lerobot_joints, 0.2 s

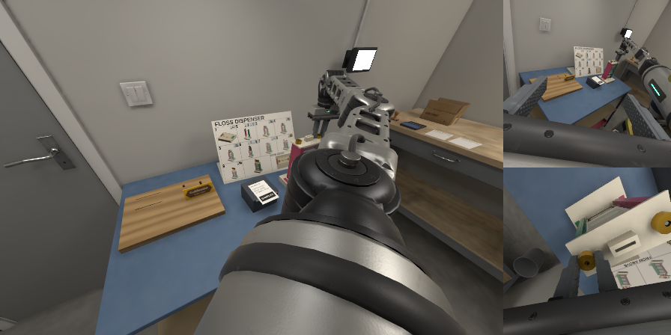R joints 92 104 -81 36 -99 96 167, 84 -791 243, 0 0 -100, 82 57 0, 23. L joints 41 55 6 102 -44 89 -32, 375 247 496, 7 -98 -16, -99 -8 7, 110. Torso joints 470. Base. Head -66 37. Camera 76 -80 558, 33 -73 -60, -91 -41 0
{"right_j1.pos": 91.9, "right_j2.pos": 103.8, "right_j3.pos": -81.0, "right_j4.pos": 35.7, "right_j5.pos": -99.1, "right_j6.pos": 95.8, "right_j7.pos": 166.6, "right_grip.pos": 21, "left_j1.pos": 41.0, "left_j2.pos": 54.5, "left_j3.pos": 6.1, "left_j4.pos": 101.8, "left_j5.pos": -44.3, "left_j6.pos": 89.0, "left_j7.pos": -32.0, "left_grip.pos": 100, "t1.pos": 470.4, "forward.pos": 0.0, "left.pos": 0.0, "turn_left.pos": 0.0, "pan.pos": -65.9, "tilt.pos": 36.8}

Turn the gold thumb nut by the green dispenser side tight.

{"right_j1.pos": 91.4, "right_j2.pos": 103.3, "right_j3.pos": -80.5, "right_j4.pos": 34.8, "right_j5.pos": -99.6, "right_j6.pos": 95.9, "right_j7.pos": 167.1, "right_grip.pos": 34, "left_j1.pos": 40.9, "left_j2.pos": 54.6, "left_j3.pos": 6.2, "left_j4.pos": 101.9, "left_j5.pos": -44.3, "left_j6.pos": 89.0, "left_j7.pos": -32.0, "left_grip.pos": 100, "t1.pos": 470.5, "forward.pos": -0.2, "left.pos": 0.0, "turn_left.pos": 0.0, "pan.pos": -65.7, "tilt.pos": 36.8}
